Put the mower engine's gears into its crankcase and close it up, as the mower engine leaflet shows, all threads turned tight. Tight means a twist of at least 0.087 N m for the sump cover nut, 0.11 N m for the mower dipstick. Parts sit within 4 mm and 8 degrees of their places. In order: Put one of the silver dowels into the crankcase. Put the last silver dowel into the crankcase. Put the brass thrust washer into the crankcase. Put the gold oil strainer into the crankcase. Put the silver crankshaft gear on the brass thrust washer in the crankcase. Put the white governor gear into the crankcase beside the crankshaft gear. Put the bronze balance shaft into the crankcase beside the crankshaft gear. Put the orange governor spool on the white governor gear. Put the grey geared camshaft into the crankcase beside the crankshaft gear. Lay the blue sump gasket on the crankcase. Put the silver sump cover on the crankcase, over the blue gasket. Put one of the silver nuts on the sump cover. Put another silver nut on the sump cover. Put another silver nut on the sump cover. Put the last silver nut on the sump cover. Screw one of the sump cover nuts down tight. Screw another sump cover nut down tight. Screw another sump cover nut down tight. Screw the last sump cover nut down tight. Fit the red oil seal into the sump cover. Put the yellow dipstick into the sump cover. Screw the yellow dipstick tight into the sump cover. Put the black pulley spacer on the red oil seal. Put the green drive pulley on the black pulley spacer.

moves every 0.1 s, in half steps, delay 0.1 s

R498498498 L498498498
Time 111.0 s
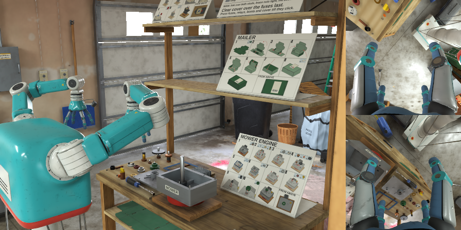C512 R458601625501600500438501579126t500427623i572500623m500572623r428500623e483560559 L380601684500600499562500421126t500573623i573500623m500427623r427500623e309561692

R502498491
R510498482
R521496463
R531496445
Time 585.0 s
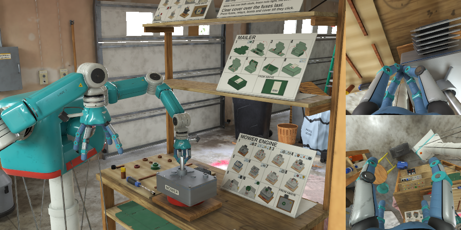C512 R445574494501600500532500595126t500427623i572500623m500572623r428500623e389551460 L510646660500600501594500466000t500505621i507500622m500494621r493500622e475553709

Lt500491495i483500490m500513492r516500490
Lr517500490
L498512502t500496497i489500493m500508495r511500493
L498504502t500505500i501500498m500497499r499500498
L498498500t500511502i509500501m500489502r490500501
L498492500t500512502i510500501m500489502r489500501
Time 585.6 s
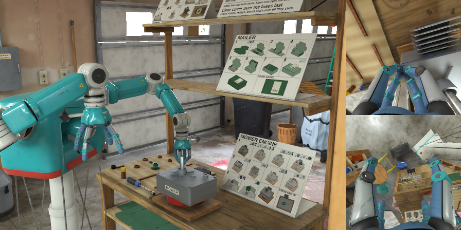C512 R445574494500600500532500595126t500427623i572500623m500572623r428500623e389551460 L510646660500600501594500465000t500506621i507500622m500493621r493500622e475553710

L498490500t500511502
L498490500t500504501i505500501r495500501
L498494500t500501500
hold
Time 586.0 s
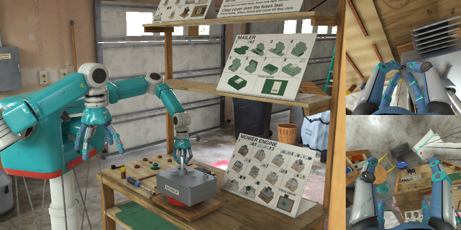C512 R445574494500600500532500595126t500427623i572500623m500572623r428500623e390551460 L510645660500600501594501465022t500518623i516500623m500483623r483500623e475552710

hold
hold
L487482515t500508500i509500500m500491500r492500500
L474472534t500511500i512500500m500488500r489500500
L457490558500496500500t500510500
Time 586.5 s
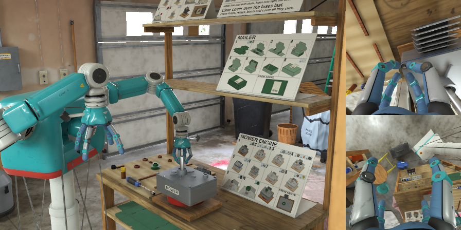C512 R446574494500600500532500595126t500427623i572500623m500572623r428500623e389551460 L509643661499600501594501465024t500519623i518500623m500482623r481500623e474551711

L441516580500494500500r493500500
L433528589500492500500e441490561
L431528594500492500500e438488556
L431528592500492500500
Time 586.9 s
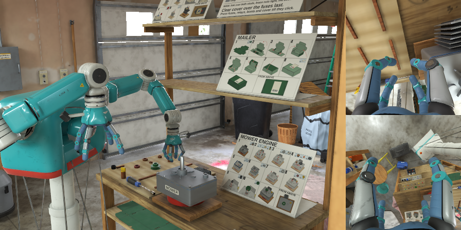C512 R445574494500600500532500595126t500427623i572500623m500572623r428500623e389550460 L497645676500600501595501469044t500529623i529500623m500471623r471500623e463549723

L429530592500490502500
L431528592500490502500
L431528594500490500500
L431528592500490500500
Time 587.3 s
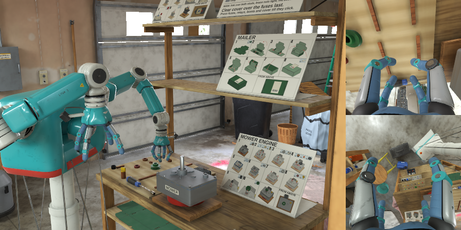C512 R445574494500600500532500595126t500427623i572500623m500572623r428500623e389550460 L482652696499600501597501476045t500529623i529500623m500471623r471500623e448546734

L431530592500488500500
L433530591500488500500
L433528591500490500500
L431528594500492500500
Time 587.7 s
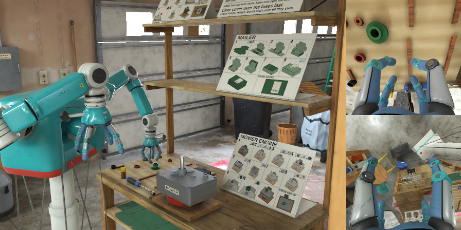C512 R445574494500600500532500595126t500427623i572500623m500572623r428500623e389550460 L466658716499600501599501484045t500529623i529500623m500471623r471500623e435543738

L431528594500492500500
L435528589502492500500
L443526579502494500500
L460530555
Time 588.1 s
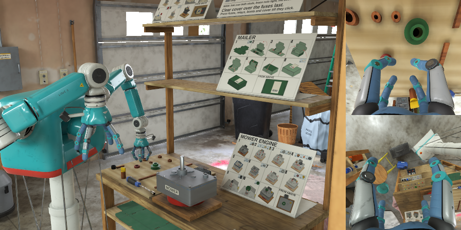C512 R445574494500600500532500595126t500427623i572500623m500572623r428500623e389550460 L451665736499600501600501490045t500529623i529500623m500471623r471500623e431542739

L478532531500498500500
L490520512
hold
hold
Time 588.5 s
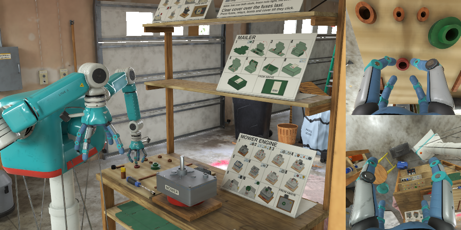C512 R445574494500600500532500595126t500427623i572500623m500572623r428500623e389550460 L445671744499600501600501492045t500529623i529500623m500471623r471500623e434546740

hold
hold
hold
L502498500
hold
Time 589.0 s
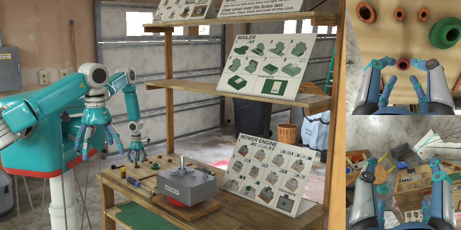C512 R445574494500600500532500595126t500427623i572500623m500572623r428500623e389550460 L445671744499600501600501492045t500529623i529500623m500471623r471500623e434546739

hold
L500498500
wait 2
L496512499
L492526500498500500500
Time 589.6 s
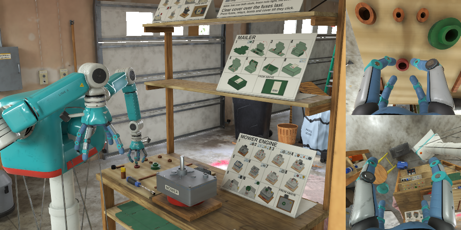C512 R445574494500600500532500595126t500427623i572500623m500572623r428500623e389550460 L445671744499600501600501492045t500529623i529500623m500471623r471500623e434546739

L492530502
L496524503
L498514500
hold
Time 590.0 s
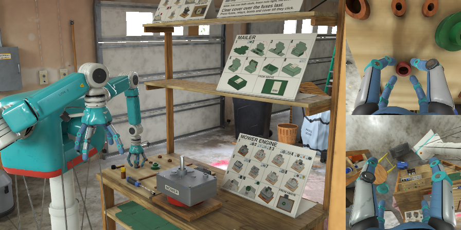C512 R445574494500600500532500595126t500427623i572500623m500572623r428500623e389550460 L444678744499600500600501492045t500529623i529500623m500471623r471500623e438551739

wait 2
Lt500495500i495500500m500505500r505500500
hold
Lt500495500i495500500r505500500
Lt500495500i494500500m500505500r505500500
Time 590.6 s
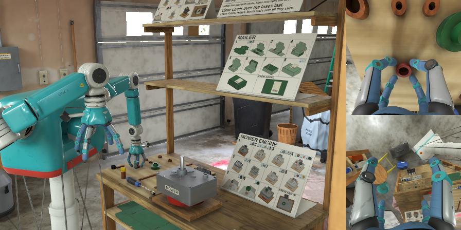C512 R445574494500600500532500595126t500427623i572500623m500572623r428500623e389550460 L444678744499600500600501492039t500526623i527500623m500473623r473500623e438552739

Lt500495500i495500500m500505500r505500500
Lt500495500i495500500r505500500
Lt500499500i494500500m500502500r505500500
Lt500497498i494500498m500505498r505500498
Lt500492496i488500494m500511495r511500495
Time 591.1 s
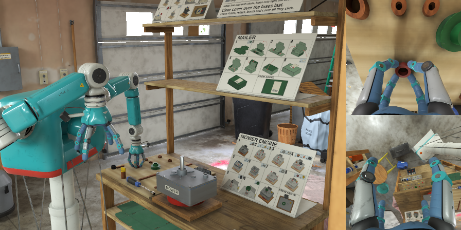C512 R445574494500600500532500595126t500427623i572500623m500572623r428500623e389550460 L444678744499600501600501492030t500521624i522500624m500477624r478500624e438552739

Lt500488494i483500491m500517492r517500491
L500482498
L501452496
L513434475
